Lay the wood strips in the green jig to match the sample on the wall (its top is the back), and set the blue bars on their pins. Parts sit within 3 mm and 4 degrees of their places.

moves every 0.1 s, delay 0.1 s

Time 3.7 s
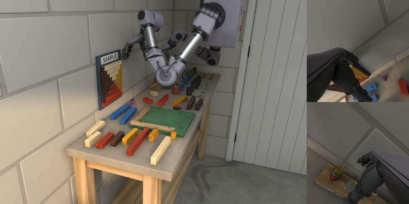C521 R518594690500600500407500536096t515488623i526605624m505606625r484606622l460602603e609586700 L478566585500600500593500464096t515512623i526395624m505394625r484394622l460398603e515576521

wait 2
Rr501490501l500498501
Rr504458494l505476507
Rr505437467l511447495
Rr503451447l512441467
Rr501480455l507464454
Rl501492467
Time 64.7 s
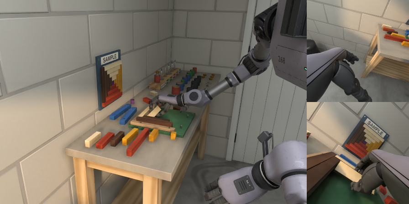C521 R504626544445581519424442530029t515524624i522568626m505568625r488543556l472540551e617559532 L552614388515575564595472511096t515512623i526395624m505394625r484394622l460398603e645585337

R502501499t500498500i500501500m500501500
R503499499t499496500i500503500m500503500
R505498498t499495501
R509498497t499495501m500501500
R512498496t500496500
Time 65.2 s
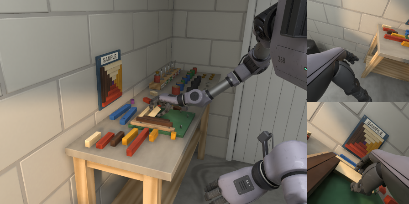C521 R506626543445581519424442530034t515522625i523571626m505571625r488543556l472540551e618558533 L552614388515575564595472511096t515512623i526395624m505394625r484394622l460398603e645585337

R513498495501501500500
R511497496501501499500
R506497497500500498500t500502500i500501500r500499503l500499502
R501498499500499497500t500503500i500501499r500499505l500499504
R493499502t500503500i500500499r500499505l500499504
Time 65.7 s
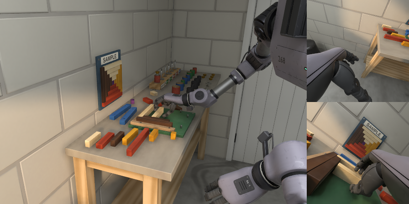C521 R511625542447582520423443530037t515520624i523571626m505571625r488542558l472540552e620554535 L552614388515575564595471511096t515512623i526395624m505394625r484394622l460398603e645585337

R486499505t500502500r500499505l500499505
R481500507r500499505
R481500507r500499504l500499503
R482500507r500499502
R484500506
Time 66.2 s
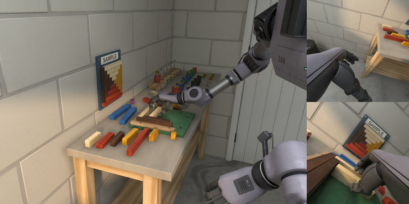C521 R503625544448583519422444529034t515522624i523571625m505571625r489541565l473538559e616559533 L552614388515575564595472511096t515512623i526395624m505394625r484394622l460398603e645585337

R487500504
R491500503
hold
hold
Rt501502500
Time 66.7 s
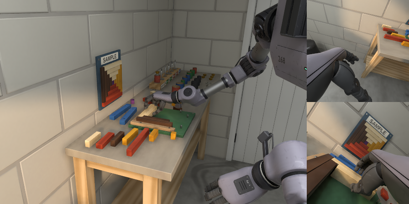C521 R498625546448583519422444529035t515521625i523571625m505571625r489540566l473538559e614561532 L552614388515575564595471511096t515512623i526395624m505394625r484394622l460398603e645585337

Rt501503500
Rt500502500i500499500m500498500l500500501
R502498499t500504499
R505495497t500508499i500498500m500497499r500500499l500500499
R504489495500500499500t501508499i500498500r500500497l500500497
R500484492499500498500t501507499i500497500m500497499
R495482482498500495500t500498500i500499500m500501500r500500502l500500501
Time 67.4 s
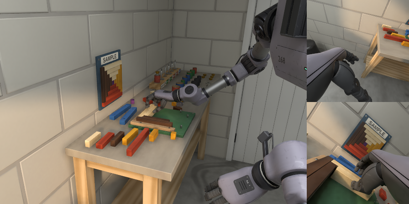C521 R500620544449584519422445530024t516529624i522568625m505567624r489540563l473538557e615558534 L552614388515575564595471511096t515512623i526395624m505394625r484394622l460398603e645585337

R492485471497500492500m500502501
R493491467497500491500i500501500m500502501
R494496471498500492500
R496499480499500494500
R497499485499500495500
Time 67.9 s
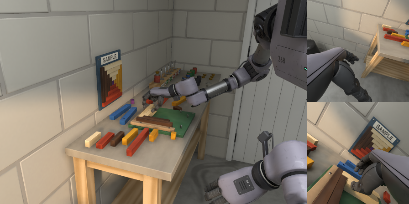C521 R497616530460591515415458532029t515526624i522569625m505569625r489540566l473538559e616568526 L552614388515575564595472511096t515512623i526395624m505394625r484394622l460398603e645585337

R498499492
hold
hold
hold
B503501500
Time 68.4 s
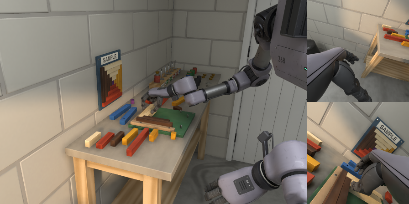C521 R496616528462592514414460532029t515526624i522569625m505569625r489540566l473538559e616570524 L552614388515575564595472511096t515512623i526395624m505394625r484394622l460398603e645585337

B513504500
B528509500
B542513500
B548515500
B545515500
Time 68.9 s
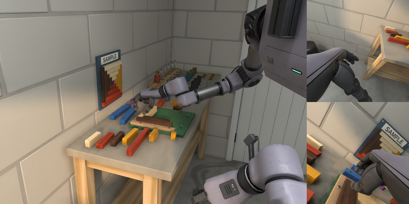C521 R481616523462591514414460532029t515526624i522569625m505569625r489540566l473538559e601570518 L537614382515575564595472511096t515512623i526395624m505394625r484394622l460398603e631585332

B535512500
B519506501
hold
hold
hold
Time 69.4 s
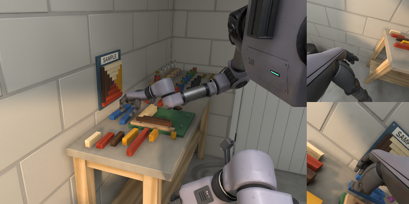C521 R472616519463592514414460532029t515526624i522569625m505569625r489540566l473538559e591570515 L528615379515575564595471511096t515512623i526395624m505394625r484394622l460398603e621585328

hold
hold
R497500491499500497500
R494500480498500494500
R490500465496501491500
